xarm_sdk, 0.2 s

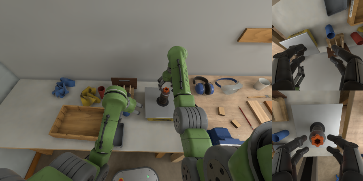R 566 -266 165, 0 0 -100, -15 -99 0, 52, tips 18 -35 147, 18 33 146, -18 33 146, -18 -33 146. L 442 -25 199, 37 -23 -90, 53 85 0, 72, tips 18 44 147, 18 -44 147, -18 -44 147, -18 44 147. Base. Camera 107 -11 790, 59 -7 -80, -13 -99 0
right.set_servo_cartesian([566.0, -265.9, 164.7, 179.9, -0.1, -8.7])
right.set_gripper_position(351)
right.move_thumb(18.4, -34.9, 146.6)
right.move_index(18.4, 33.1, 146.4)
right.move_middle(-18.4, 33.1, 146.4)
right.move_ring(-18.4, -33.1, 146.4)
left.set_servo_cartesian([442.2, -25.3, 199.2, -180.0, 25.9, 148.3])
left.set_gripper_position(483)
left.move_thumb(18.4, 43.7, 146.9)
left.move_index(18.4, -43.9, 146.6)
left.move_middle(-18.4, -43.9, 146.6)
left.move_ring(-18.4, 43.9, 146.6)
base.move(0.0, 0.0, 0.0)

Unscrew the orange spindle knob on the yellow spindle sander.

right.set_servo_cartesian([565.6, -265.5, 151.7, 179.8, -0.2, -8.7])
right.set_gripper_position(310)
right.move_thumb(18.4, -29.9, 146.6)
right.move_index(18.4, 30.1, 146.4)
right.move_middle(-18.4, 30.1, 146.4)
right.move_ring(-18.4, -30.1, 146.3)
left.move_thumb(18.4, 43.5, 146.9)
left.move_index(18.4, -44.8, 146.8)
left.move_middle(-18.4, -44.8, 146.8)
left.move_ring(-18.4, 43.8, 146.7)
base.move(0.1, 0.0, 0.0)
